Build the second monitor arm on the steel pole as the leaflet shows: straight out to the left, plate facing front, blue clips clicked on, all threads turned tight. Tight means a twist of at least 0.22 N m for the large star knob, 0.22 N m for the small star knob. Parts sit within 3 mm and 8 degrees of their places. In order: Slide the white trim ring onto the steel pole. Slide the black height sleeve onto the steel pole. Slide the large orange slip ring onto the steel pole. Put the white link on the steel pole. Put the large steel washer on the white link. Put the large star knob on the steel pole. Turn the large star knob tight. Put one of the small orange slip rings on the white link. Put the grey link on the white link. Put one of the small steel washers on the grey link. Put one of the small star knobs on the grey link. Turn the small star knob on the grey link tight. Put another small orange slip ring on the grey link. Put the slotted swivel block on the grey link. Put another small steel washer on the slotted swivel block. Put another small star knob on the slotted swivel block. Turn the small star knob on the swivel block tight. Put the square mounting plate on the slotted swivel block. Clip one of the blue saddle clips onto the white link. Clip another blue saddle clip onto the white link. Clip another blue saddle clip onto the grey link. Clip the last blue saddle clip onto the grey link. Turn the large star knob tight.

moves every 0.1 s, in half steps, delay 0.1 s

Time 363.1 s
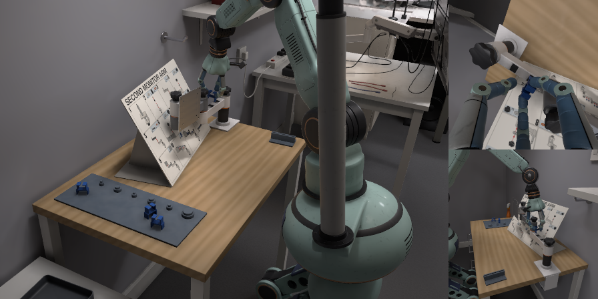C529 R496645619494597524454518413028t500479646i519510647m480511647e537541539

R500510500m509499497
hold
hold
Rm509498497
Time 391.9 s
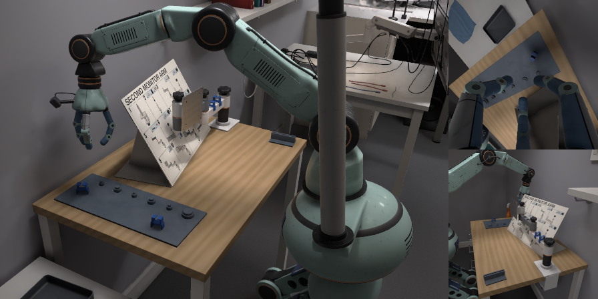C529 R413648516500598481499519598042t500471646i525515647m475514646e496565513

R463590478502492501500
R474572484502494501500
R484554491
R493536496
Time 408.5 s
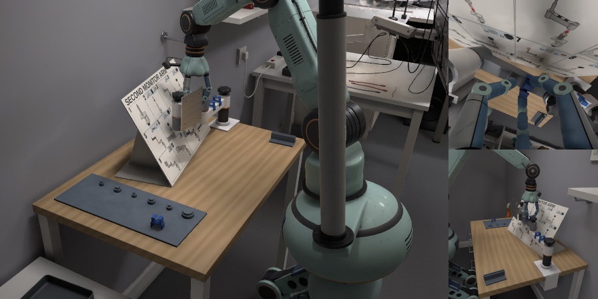C529 R480641589499600495547504588029t500479647i520510647m479511648e532541533

hold
Ri498501499
Rm504501499
R499498502i497500499
R500496500i497499499m504500498
Ri496499499
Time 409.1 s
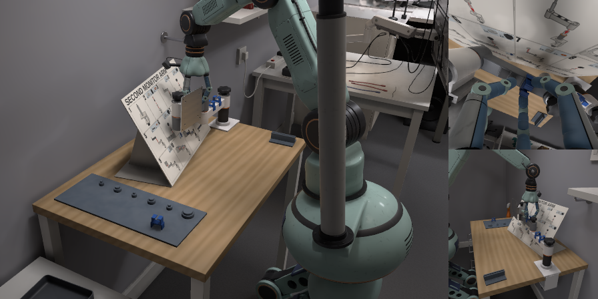C529 R480640589499600495547505588030t500478647i520513647m480512648e532541533

Ri496498499m505500498
hold
Ri495498498m505499498
Ri495497498
hold
Ri494497498
Rm506498498
R500498500i494497498
hold
Ri494496497
Ri493496497
hold
Rm507498498
R500500500
R500504500i493496497
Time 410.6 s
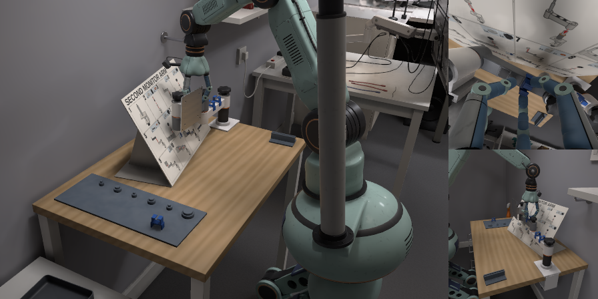C529 R480640589499600495547505588028t500478647i520511647m480511647e532541533

R500508500m507498497
R498510499i492497497
R501510498
R504508495500498500500m507499498
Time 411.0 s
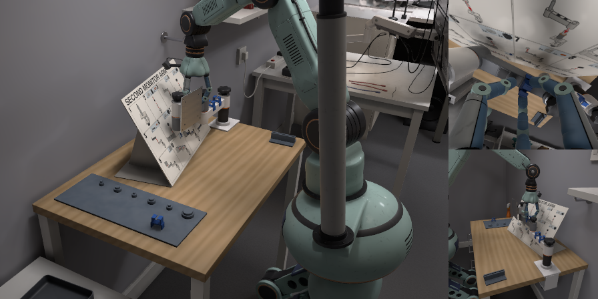C529 R480641589499600496547504588027t500478647i519510646m481510646e532541533

R508506494500496500500
R511506493498494499500m507499498
R511506493t500493500i498503498m500503499
R508506494498498499500i498504499m498504500
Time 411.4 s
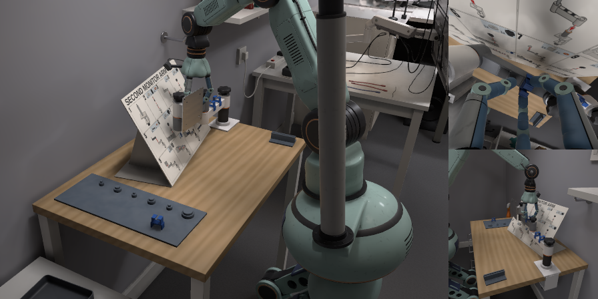C529 R481642588499600496544504590028t500478647i521510646m482510646e532540533

R505504497t500494500i498504499m496505500
Ri498504500m495503501
Ri499504500m495501501
Ri500504500m496500501
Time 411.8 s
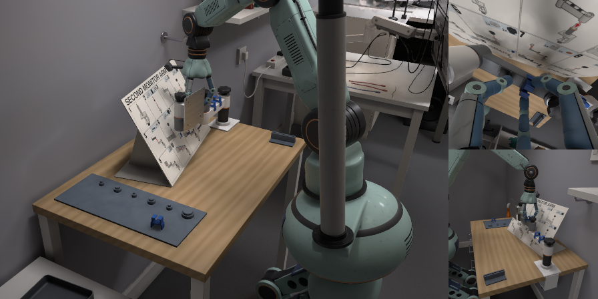C529 R482642588499600495543505590038t500471647i522513646m478515646e533540532

hold
Ri500502500
Ri500501500
Ri501500500
Ri502499501
R500496500t500493500i508502501m494504500
R500484500t500492500i508503501m493504500
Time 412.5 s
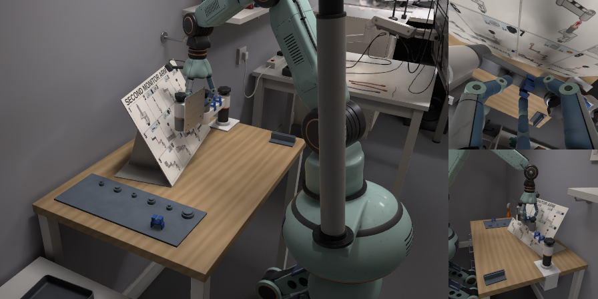C529 R482642588499600495543505590042t500471647i524516646m475515647e533540532

R502468507502504499500
R511458526502510499500i503501500
R521456548500514500500
R531462570500518500500
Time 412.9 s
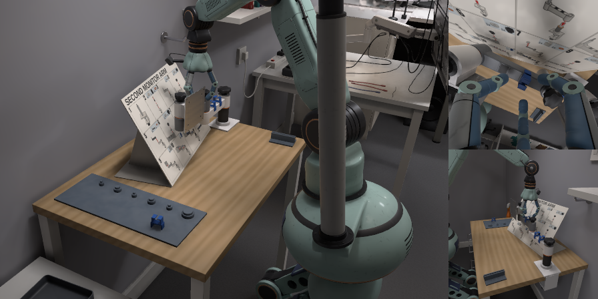C529 R483636590500600496546504588057t500463647i531519647m469518647e534539532

R537472586502520499500
R540486591502522499500
R541496594502522499500
R540502596502522499500
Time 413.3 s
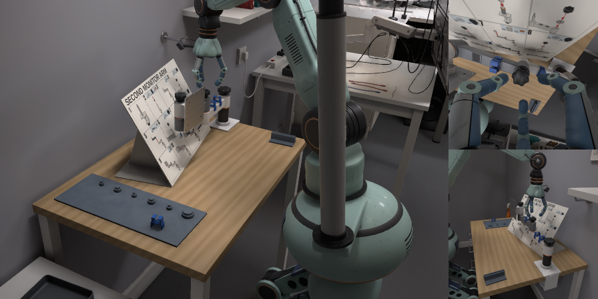C529 R490630607499600497559503581057t500463647i532518647m468518647e535542540

R541506594502522499500
R541516592504522499500
R538526589504520499500
R533538579504518499500
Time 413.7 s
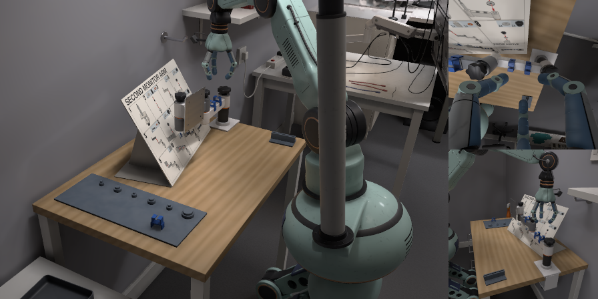C529 R499631628500600498572502569057t500463647i532518647m468518647e536551553

R526544560502516499500
R514542536502512499500
R507538517502508501500
R501526504502504501500
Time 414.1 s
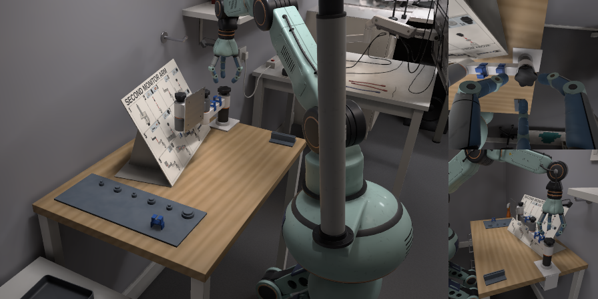C529 R505641642500600500580500560057t500463647i532518647m468518647e537562564

R500518500
hold
hold
R500500500
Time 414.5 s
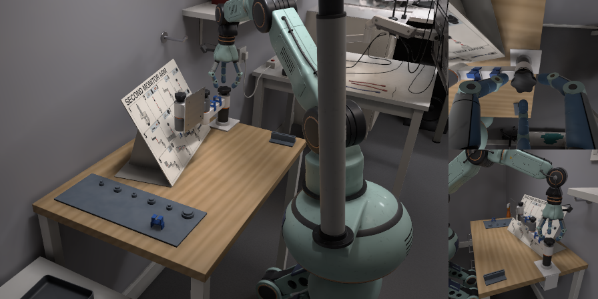C529 R505644642500600500581500559057t500463647i532518647m468518647e537563564

hold
hold
R500500500500498500500
R500508500500488500500
R499516502502480501500
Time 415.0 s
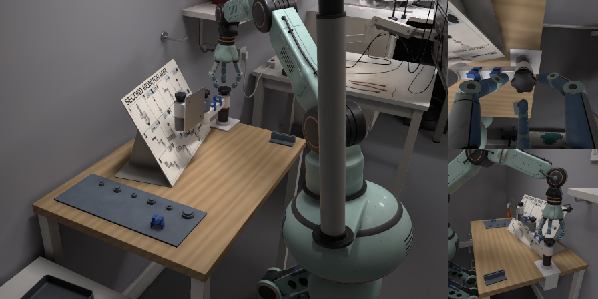C529 R505644642500600500580500560057t500463647i532518647m468518647e537563564

R499520502502486501500
R500520500500494500500
R500518500
R500514500
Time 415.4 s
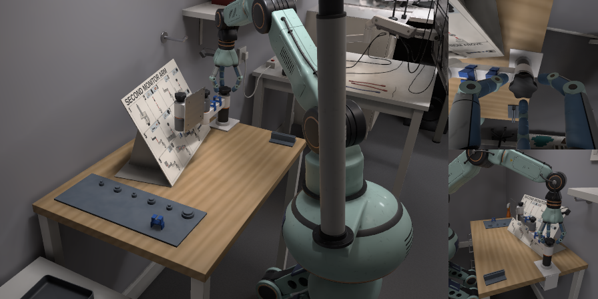C529 R505649643500600501574500567057t500463647i532518647m468518647e537564565

hold
hold
Rt500506500i495497500m504497500
hold
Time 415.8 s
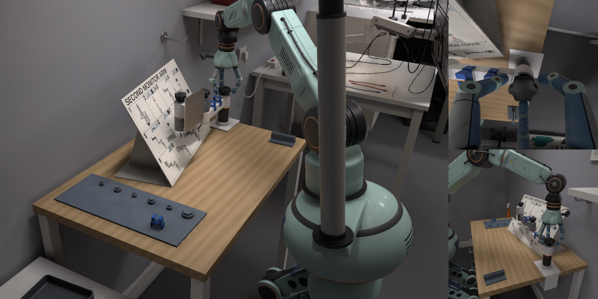C529 R505650642500600501574500567057t500463647i532518647m468518647e536564565

Rt500506500i495497500m504497500
Rt500506500i495497500m505498500
Rt500501500i499499500m501500500
Rt500511496i486492494m514492495
Rt500521491i474485486m526485487
Rt500529486i466480478m535480479
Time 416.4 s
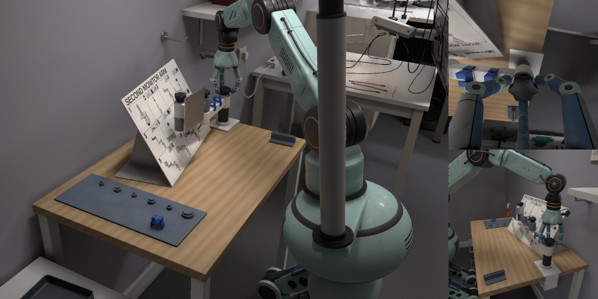C529 R505650642500600501574500567046t500470647i526515647m472516647e536564565

Ri467481479m534480479
Rt500527487i467482480
hold
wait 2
R502498501500506500500
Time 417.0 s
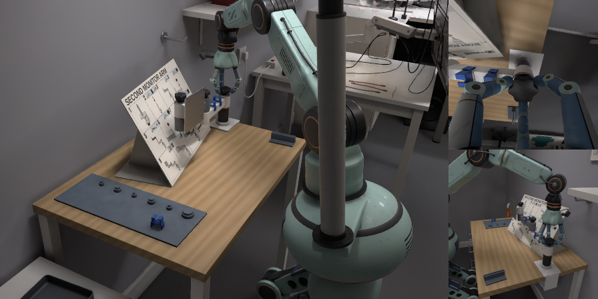C529 R505650642500600501574500567043t500472646i525514646m473515646e536564565

R502498501500534500500
R502498501500558500500
R500498500500544500500i465486480m532479480
R500498500500518500500i463489480m530476480
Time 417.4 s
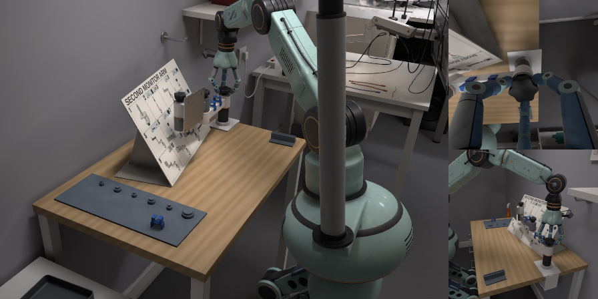C529 R505650642500600500590500543042t500472646i527510646m477519646e536564565

hold
Ri463490480m528474480
hold
Ri462491480m528472480
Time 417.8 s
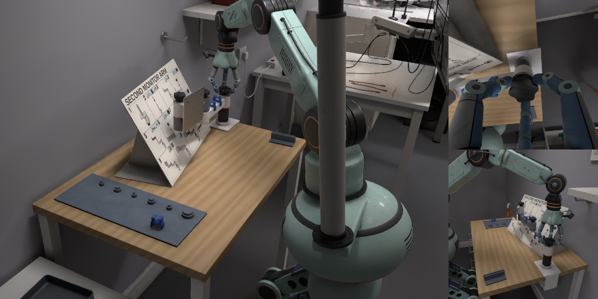C529 R505650642500600500591500542042t500472646i527511646m476519646e536564565

hold
hold
hold
Rm528473479
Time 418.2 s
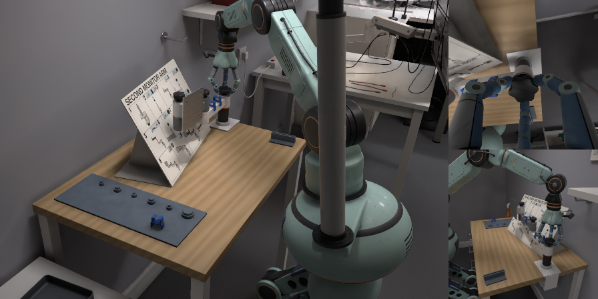C529 R505650643500600500591500542042t500472646i525513646m475518646e536564565

hold
R501496498
hold
Ri464489480m528473479
hold
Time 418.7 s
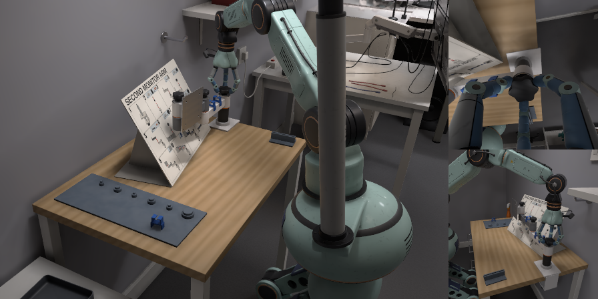C529 R505650643500600500591500542042t500472646i525514646m475516646e536564565

R501498498500504500500
R501498498500516500500
R501496498500526500500
R501498498500520500500
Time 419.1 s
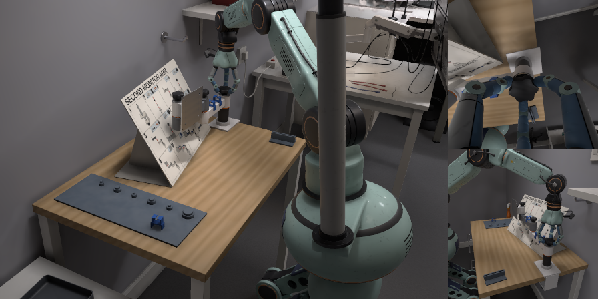C529 R505650643500600500594500534041t500472646i524515646m474515646e536564565

hold
hold
hold
hold
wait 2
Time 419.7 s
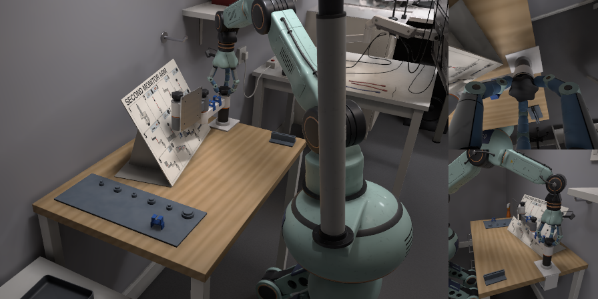C529 R505650642500600501595500532041t500472646i524515646m474515646e536564565

hold
hold
R500496500500512500500
R500496500500518500500
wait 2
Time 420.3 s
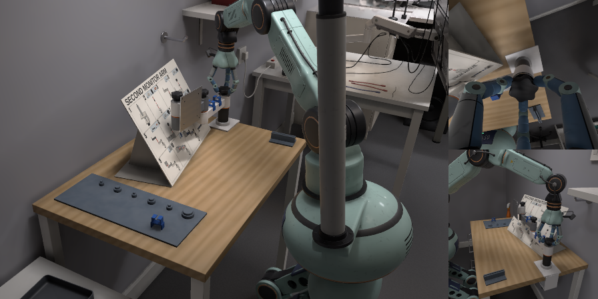C529 R505650642500600501596500527041t500472646i525514646m475515646e536564565

hold
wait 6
Rt500514495i481493493m516487493
Rt500501500i499500500m501500500
Rt500498500i501501500m498501500
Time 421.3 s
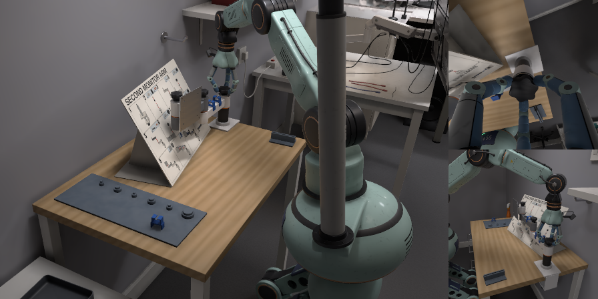C529 R505650642500600501597500526042t500472646i526514646m475516646e536564565

Rt500496500i502502500m496501500
R500500500500504500500t500494500i504504500m495501500
Rt500494500i505504500m494501500
R501502498m497501500
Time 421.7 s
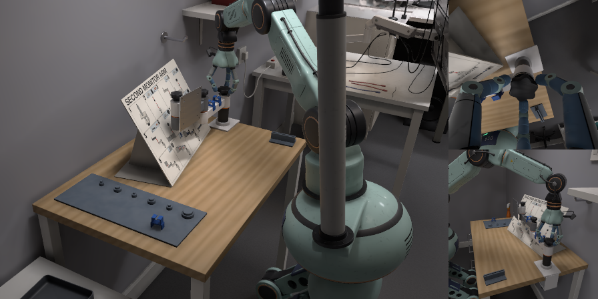C529 R505649643500600501597500524052t500466646i529517647m470518646e536564565

Ri502501500
hold
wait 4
R499502502
hold
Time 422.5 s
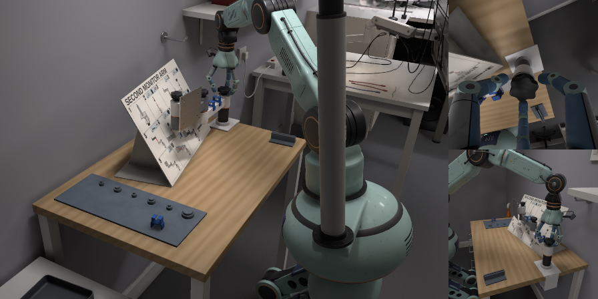C529 R505650642500600501597500523058t500463646i532518647m468519646e536564565

hold
hold
R502480494t500504500i496498500m504498500
R502462486500498500500
R501454463496494501500t500504500i496498500m504498500
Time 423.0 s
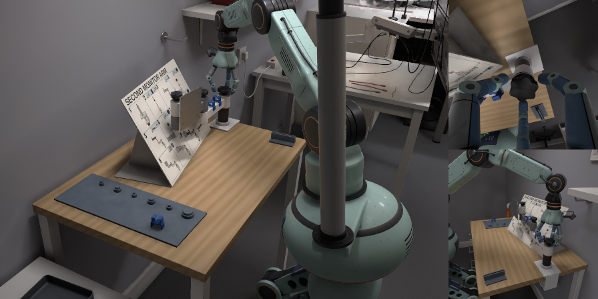C529 R505648642500600501597500524056t500464646i531518647m468518646e537563564

R501456435491488503500t500504500i496498500m504498500
R501456415488484505500t500501500i499499500m501499500
R500456404488484505500t500507498i490494497m509494497
R497460399488482505500t500502500i498499500m502499500
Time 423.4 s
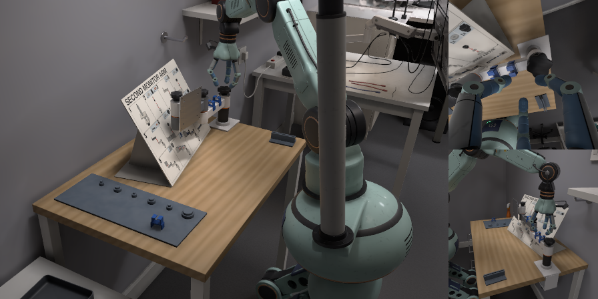C529 R506639629498600496595503531046t500469646i527516647m473516646e538552555

R496464396486482504500t500507498i491495497m508495497
R494470394486482506500t500498501i502501501m498501501
R495478392486482506500t500498501i503502501
R491486391486482506500
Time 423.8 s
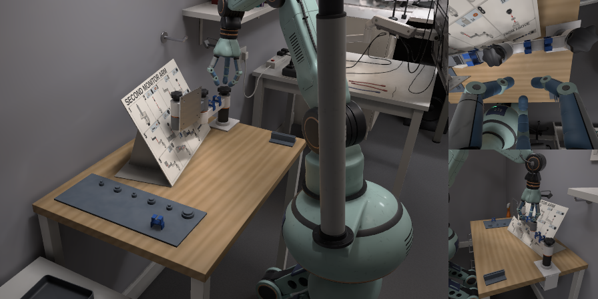C529 R505631607495599487590510543033t500474645i520512645m479512644e541540541

R487494392486482506500m498501501
R483502390487482509500m499501501
R483508390487482509500
R480512394487482509500
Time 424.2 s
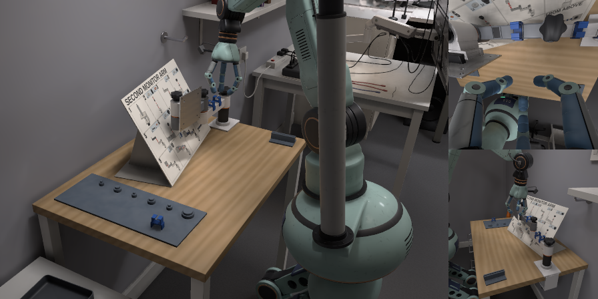C529 R502630583492597478582519553041t500471646i525514646m475514646e544533527

R473516394487482509500
R471518395487482509500
R471518395486484511500
R466518396486484511500
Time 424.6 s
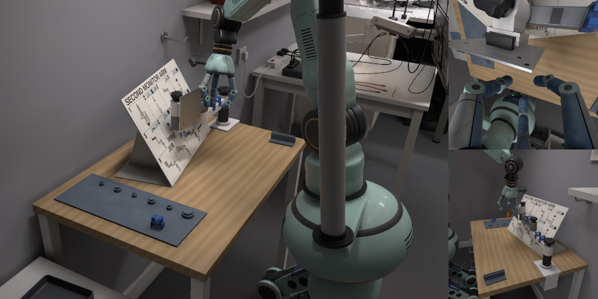C529 R496633556490594467572530563042t500471646i525515646m475515647e547529517

R463518399488484511500
R461522399488484511500
R461526399488484513500
R458530402488484513500
